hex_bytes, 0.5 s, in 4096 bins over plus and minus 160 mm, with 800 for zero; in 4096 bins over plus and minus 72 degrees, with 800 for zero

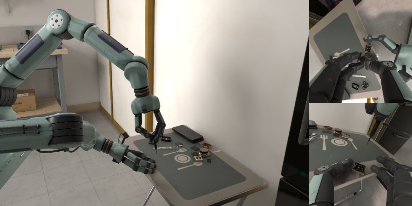R -7 637 1006, 93 34 -12, -4 -25 -97, 57, tips 0 -32 176, 15 54 178, -15 41 178. L 3 510 1012, 24 97 -4, -97 23 -8, 0, tips 0 9 175, 15 -11 178, -15 0 175. Camera 668, 1 34 94, 100 -2 0

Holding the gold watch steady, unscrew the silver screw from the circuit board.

7B07E881E7FF80B8089BD8007DD80B800800800800800800800800800800800800FFF800800800800800800800800800
